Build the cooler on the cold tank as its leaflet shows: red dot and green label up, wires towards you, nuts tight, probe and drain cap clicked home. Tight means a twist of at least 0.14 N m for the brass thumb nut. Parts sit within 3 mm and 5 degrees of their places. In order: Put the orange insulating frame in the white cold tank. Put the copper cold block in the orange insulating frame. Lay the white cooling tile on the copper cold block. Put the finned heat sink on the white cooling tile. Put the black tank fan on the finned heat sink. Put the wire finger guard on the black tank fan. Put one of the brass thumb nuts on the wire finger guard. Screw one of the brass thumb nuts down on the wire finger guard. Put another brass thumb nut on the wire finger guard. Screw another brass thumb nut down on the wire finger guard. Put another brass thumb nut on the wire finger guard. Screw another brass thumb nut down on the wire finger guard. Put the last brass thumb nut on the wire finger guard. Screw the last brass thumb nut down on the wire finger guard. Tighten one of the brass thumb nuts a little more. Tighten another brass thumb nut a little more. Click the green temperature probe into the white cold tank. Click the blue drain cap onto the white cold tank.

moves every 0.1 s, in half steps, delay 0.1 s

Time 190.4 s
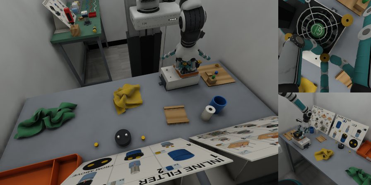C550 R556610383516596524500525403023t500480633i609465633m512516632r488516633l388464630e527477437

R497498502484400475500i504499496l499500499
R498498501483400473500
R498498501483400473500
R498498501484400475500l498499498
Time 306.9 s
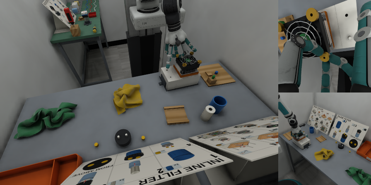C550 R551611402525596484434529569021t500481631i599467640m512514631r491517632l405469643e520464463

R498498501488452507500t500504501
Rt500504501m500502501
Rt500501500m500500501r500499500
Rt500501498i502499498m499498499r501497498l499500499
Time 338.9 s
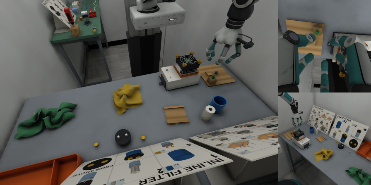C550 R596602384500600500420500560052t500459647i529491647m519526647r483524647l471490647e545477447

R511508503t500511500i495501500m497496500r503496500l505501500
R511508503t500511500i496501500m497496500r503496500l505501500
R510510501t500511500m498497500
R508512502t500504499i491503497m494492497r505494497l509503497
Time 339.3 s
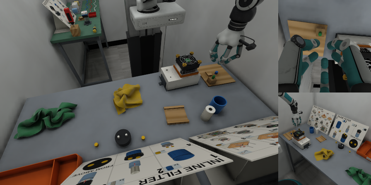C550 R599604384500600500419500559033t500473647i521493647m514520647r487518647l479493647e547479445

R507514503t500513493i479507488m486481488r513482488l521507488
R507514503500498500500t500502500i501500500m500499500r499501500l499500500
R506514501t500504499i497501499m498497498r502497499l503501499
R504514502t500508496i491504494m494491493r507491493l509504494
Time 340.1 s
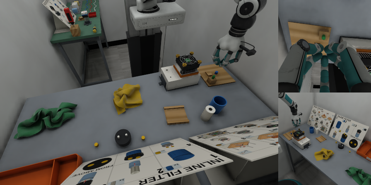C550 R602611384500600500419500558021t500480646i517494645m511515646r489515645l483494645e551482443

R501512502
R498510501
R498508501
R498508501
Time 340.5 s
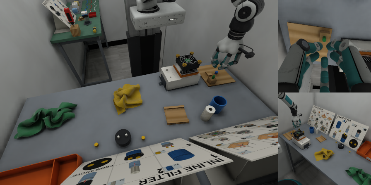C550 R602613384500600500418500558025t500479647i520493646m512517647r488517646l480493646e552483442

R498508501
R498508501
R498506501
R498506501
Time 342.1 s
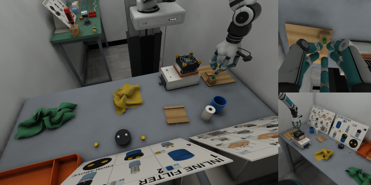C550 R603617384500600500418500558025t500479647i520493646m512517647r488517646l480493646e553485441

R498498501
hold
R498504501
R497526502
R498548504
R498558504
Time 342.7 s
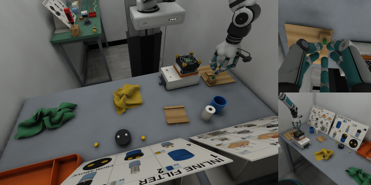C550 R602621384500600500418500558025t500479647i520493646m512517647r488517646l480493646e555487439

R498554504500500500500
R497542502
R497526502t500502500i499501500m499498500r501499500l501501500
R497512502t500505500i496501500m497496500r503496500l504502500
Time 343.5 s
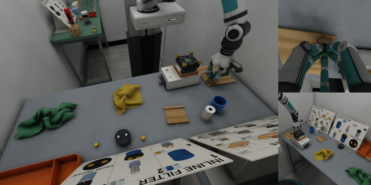C550 R603633385500600500418500558015t500485647i516495647m509513647r490513647l485495647e558493435

Rt500502499i497501499m498497499r502497499l503501499
Rt500505497i494502496m495493495r505494496l506502496
Rt500508495i490503493m493490492r507491493l510504493
Ri491503494
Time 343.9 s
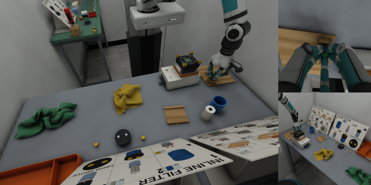C550 R603633385500600500418500558010t500487646i513496646m508511646r492510646l488496646e558493435

hold
hold
R498468501m493491494r506491494l509503495
R496436500
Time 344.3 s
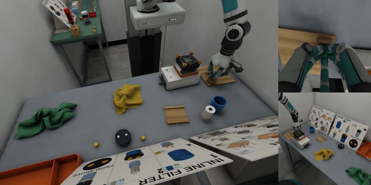C550 R602632385500600500418500558009t500488646i512496645m508510646r492510646l488496645e557492436

R485410495500498500500
R470404486500496500500
R446408470500494500500
R420420458501492502500
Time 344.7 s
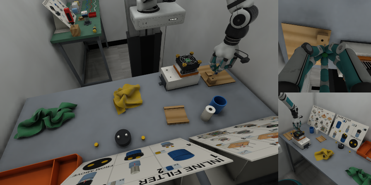C550 R598614382501600499417501556009t500488646i512496645m507510646r492510646l488496645e548481442

R403434450501490502500
R393442454500488500500
R388444471500488500500
R385444490500488500500
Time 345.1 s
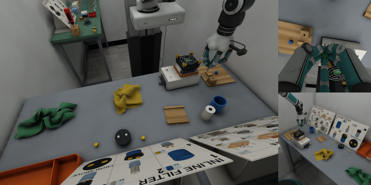C550 R578600373501600500413501549009t500488646i512496645m507510646r492510646l488496645e535475445

R384446511499488503500
R385454527499488503500
R391488537501488502500
R401532538501490502500
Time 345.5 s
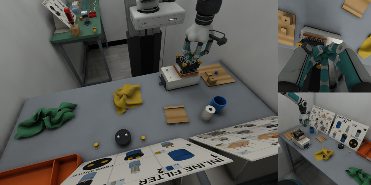C550 R554590376501600499409501541009t500488646i512496645m507510646r492510646l488496645e524467455

R430578527501490502500
R460604516500490500500
R482600509t500508495i492502496m494490494r507491494
R493576504498496501500
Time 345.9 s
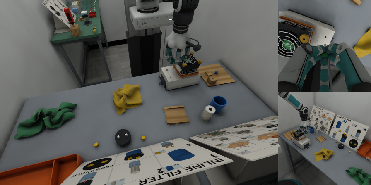C550 R541608381501600500406500535009t500488646i512496645m507510646r492510646l488496645e524471447

R498540504
R498512504
hold
hold
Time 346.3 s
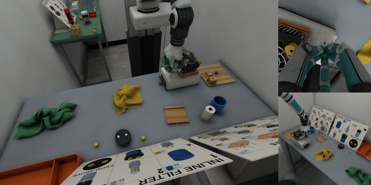C550 R541615382500600500406500534009t500488646i512496645m508510646r492510646l488496645e525473443

R497500499
R498502501
R497504502
R498504504
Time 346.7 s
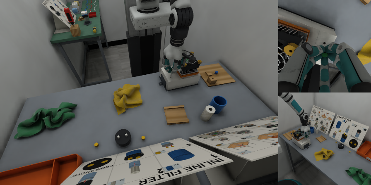C550 R541616382500600500406500534009t500488646i512496645m508510646r492510646l488496645e525473443

R497506502
R497506502
R498508501
R498508501
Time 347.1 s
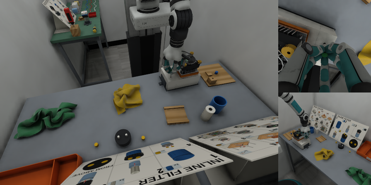C550 R540617382500600500406500534009t500488646i512496645m508510646r492510646l488496645e525474442

R498504501
hold
hold
R498510501
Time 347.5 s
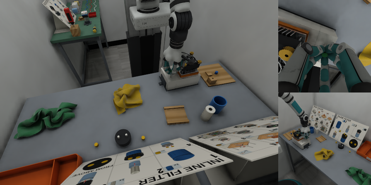C550 R541619382500600500406500534009t500488646i512496645m508510646r492510646l488496645e525474441

R498522501
R497526502
R498524504
R497522502
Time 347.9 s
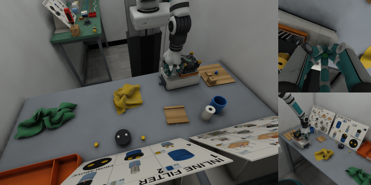C550 R541622381500600500406500534009t500488646i512496645m508510646r493510646l489496645e526476438

R498526504
R497520502
Rt500508496i493503497m493491494l508502496
Ri491503495l509503495
hold
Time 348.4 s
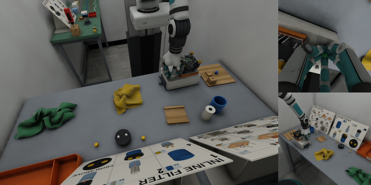C550 R541625381500600499406500534009t500488646i512496645m508510646r493510646l489496645e526477436

R497508502
R497502502
R497494502
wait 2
Rt500506497i493502496m495493496r505494496l507503496
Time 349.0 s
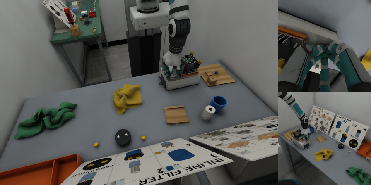C550 R541624382500600500406500534010t500487646i513496646m508511647r492510646l488495646e526477437

R497496502t500502499i498501499m498498499r502498499l503501499
Rt500499500i501500500m500501500r500501500l499500500
hold
Rt500499499m500501499r499501499l499500499
Ri501500499m501501499
Rt500497500i503499500m502502500r498502500l497499500
Rt500496500i504499500m503503500r498503500l496499500
Rm502503500
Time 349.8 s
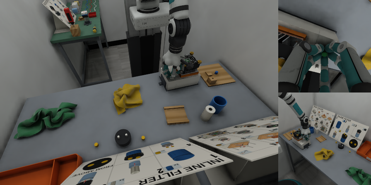C550 R540624382500600500406500534017t500483646i516495645m510513646r490513646l485495646e526477437

Rt500498500r498503500
R498494501i501500501m501502501r499502501l498500501
R498470501t500499501i501500501r499502501
R498444504t500497501i503499501m502503501r498503501l497499501
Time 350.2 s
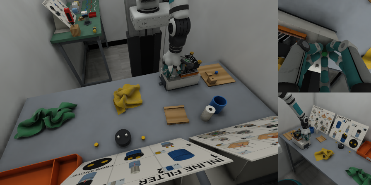C550 R541622381500600500406500534022t500481646i518494646m511516646r489515646l482494646e526476439

R498428504t500497500
R504422502
R526416507500494500500
R552416515500488500500l499500500
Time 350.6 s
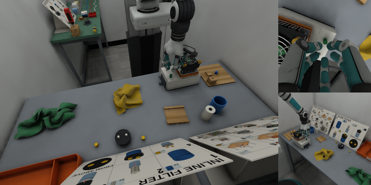C550 R543606382500600499405500532028t500478646i521493647m513518647r487518647l480493647e523469450

R580436526503484501500
R601462533503482501500
R612488536502480499500
R614502535499478498500
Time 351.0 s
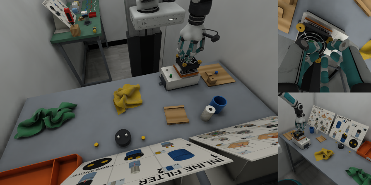C550 R563596388499600500402500520028t500478646i521493647m513518647r487518647l479493647e528467457

R613512533500478500500
R613518533502478499500
R609526535501478497500
R609532535501478497500
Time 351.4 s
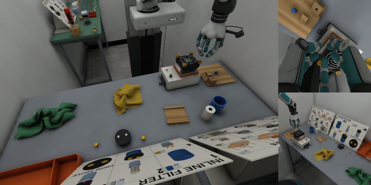C550 R588600395499600500400499503028t500478646i521493647m513518647r487518647l479493647e539471455

R606542533501478497500
R600552532501478497500
R588568527499480498500
R573580523499484498500
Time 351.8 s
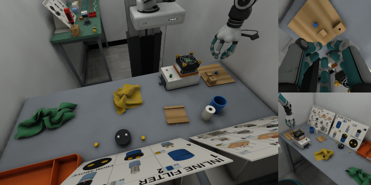C550 R610611401499600500401499488028t500478646i521493647m513518647r487518647l479493647e554479450

R546578516501488497500
R520566509501492497500
R504538502
hold
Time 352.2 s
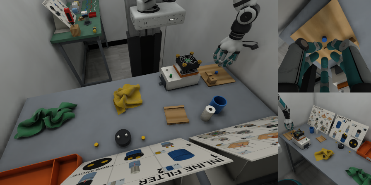C550 R617625403499600500402500481028t500478646i521493647m513518647r487518647l479493647e563488446

hold
hold
R497524502
R497548502
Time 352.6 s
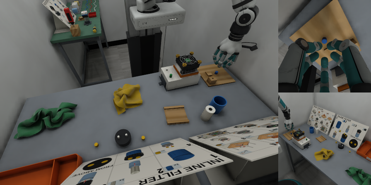C550 R617627403500600500402500482028t500478646i521493647m513518647r487518647l479493647e563488446

R497560502
R497556502
R495544503
R497528502t500501501i498501500m498498500r501498500l502500500
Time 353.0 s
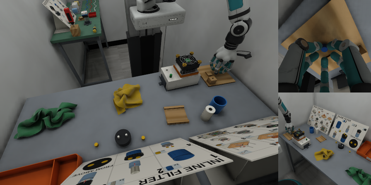C550 R616639403500600500402500482028t500478646i521493647m513518647r487518647l479493647e568495442

R498512501t500505500i495502500m497495500r503496500l505501500
Rt500508500m497495500r503496500
Rt500506500i494502500m496495500r504495500l505502500
Rt500505500i494502500m496495500r504495500l505502500
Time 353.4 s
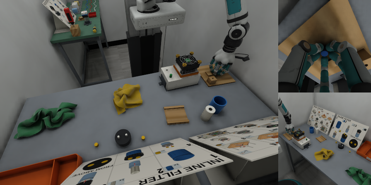C550 R616641403500600500402500482017t500485647i516495647m510513647r490514647l484494647e568496441

Rt500501499i498500499m498498499r501499499l501501499
Rt500504498i495501497m496495496r503496497l505502497
Rt500507496i491503494m494491493r506492494l509503494
Rt500509495i489504493m493490492r507490493l511504493
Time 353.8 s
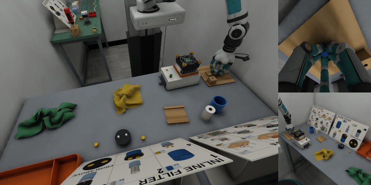C550 R616641403500600500402500482013t500486646i513496646m508511646r491512646l486495646e568496441

Rm493491494
Rl510503494
Rl510503495
Rt500505497i494502497m496494496r504494496l506502497
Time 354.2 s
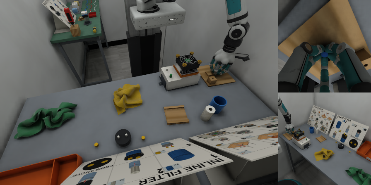C550 R616641403500600500402500482012t500486646i513496646m508511646r491512646l486495645e568496441

R497492502
R497460502500502500500
R494424501500506500500
R487394501500510500500
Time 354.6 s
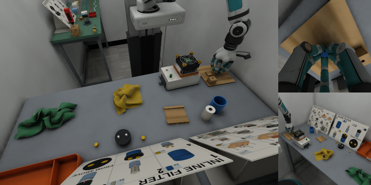C550 R616633403500600500401500483012t500486646i513496646m508511646r491512646l486495646e565491444

R474380500500516500500
R457376496500520500500t500507496i492502495m495492495r505492495l508502495
R440384495500520500500t500508496i491503495m494491494r506491494l510502495
R418400493501522502500
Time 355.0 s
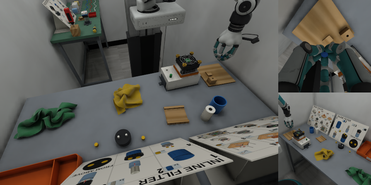C550 R608608402501600499400501496012t500486646i513496646m508511646r491512646l486495645e551477453

R398418491501524502500i491503495l510503495
R385442490501524502500
R375462489501524502500
R369480487501524502500
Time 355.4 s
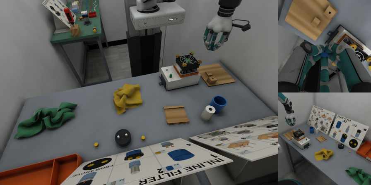C550 R585595400501600500401501514012t500486646i513496646m508511646r491512646l486495646e534467461

R367494487501524502500
R367506487501524502500
R369516487499522503500
R372532488499520503500
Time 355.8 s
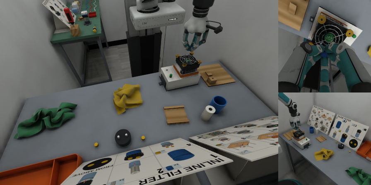C550 R557595398501600500405501531012t500486646i513496646m508511646r491512646l486495646e524464465

R382552489498520501500
R409578491498518501500
R440594495499512503500
R470590498501506502500
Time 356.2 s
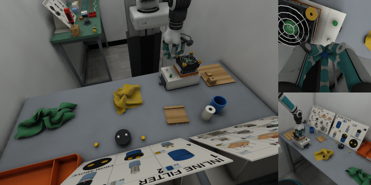C550 R538610396501600500409501542012t500486646i513496646m508511646r491512646l486495646e522467456

R488572500
R497540502498500501500
Rr505491495
Rt500507496i493503496m495493496r504492496l508502496
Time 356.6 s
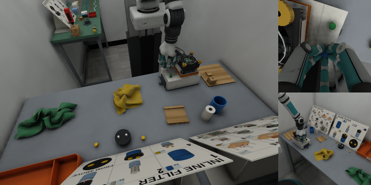C550 R537620396500600500410500543012t500486646i513496646m508511646r491512646l486495646e523470448

Rt500506497i495502497m496495497r503494497l506501497
R497500499
R497502499
R498504501m496494496l507502496
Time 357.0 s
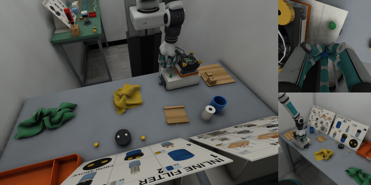C550 R537620396500600500410500543012t500486646i513496646m508511646r491512646l486495646e524471447

R498506501
R498506501
R497508502
R497508502
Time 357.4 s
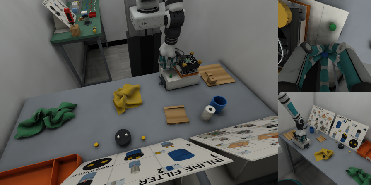C550 R537622396500600500410500543012t500486646i513496646m508511646r491512646l486495646e524471446

R497506502
hold
hold
hold
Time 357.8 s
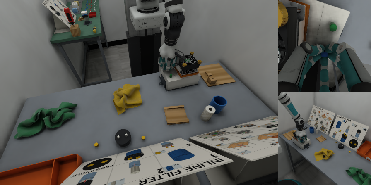C550 R537623396500600500410500543012t500486646i513496646m508511646r491512646l486495646e524472445

R498506501t500510494i489503494m493490493r507489493l511504493
R498514501t500515491i483505490m489484489r511484488l518506489
R498518501
R497516502i484505490m489484489l518505489
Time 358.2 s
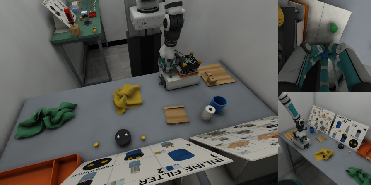C550 R537625396500600500410500543011t500487645i512496645m508511646r492511645l487496645e525473443

R497512502t500516490i482506488m488482487r512481486l520506487
Rt500518488i480507486m487481484r513479484l523507484
Rt500520487i477508484m486479482r514478482l525508482
Ri478508484
R498508501
R498500501
R498492501
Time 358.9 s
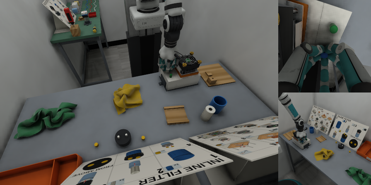C550 R537626396500600500410500543010t500487645i511496645m507510645r492511645l487496645e525473443

R498492501
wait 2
Rt500511494i488505493m492489492r507488492l514504492
Rt500501500i499500500m500499500r500499500l501500500
Rt500499500i501500500m500501500r500501500l499500500
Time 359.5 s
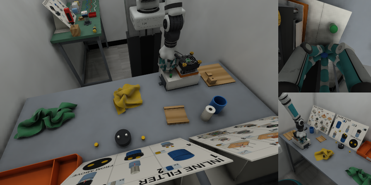C550 R537625396500600500410500543011t500487646i512496645m508511646r491511646l486495646e525473443

Rm500500499
Rt500500499i500500499m500500499r500500499l500500499
Rt500499499i500500499m500500499r500500499l500500499
Rt500496499i503499499m502502499r498502499l497499499
Rm502502499r498502499
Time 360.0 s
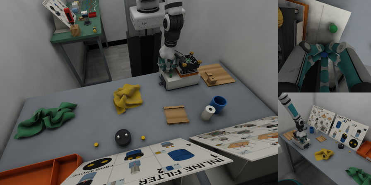C550 R537625396500600500410500543017t500484645i514495645m509513646r490514646l484495646e525473443

Rt500498500
Rt500499501i503499501m502502501r499501501
R498482504t500499501m501502501r500501501l499500501
R497454502t500498501i503499501m501502501r500501501
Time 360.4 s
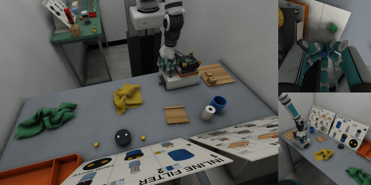C550 R537623396500600500410500543022t500481646i518494645m511515646r488516646l481494645e524472445

R497430502r500501501l499500501
R497420502i502500501m501501501
R498408501
R498390501
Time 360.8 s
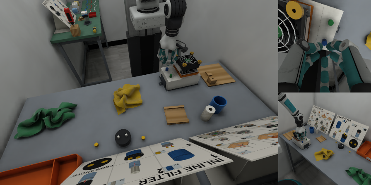C550 R537607396500600499410500543025t500479646i520494646m512517647r488517647l481494646e520466459

R498390501
R497408502
R498440501
R498472501
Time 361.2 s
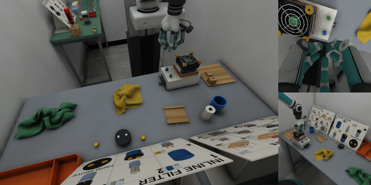C550 R537588396500600499410501543025t500479646i520494647m512517647r488517647l481494646e517462474

hold
R497500499
hold
hold
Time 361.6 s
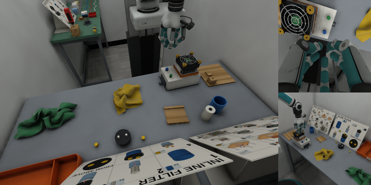C550 R537587396500600500410500543025t500479646i520494647m512517647r488517647l481494646e517462474

hold
hold
hold
hold
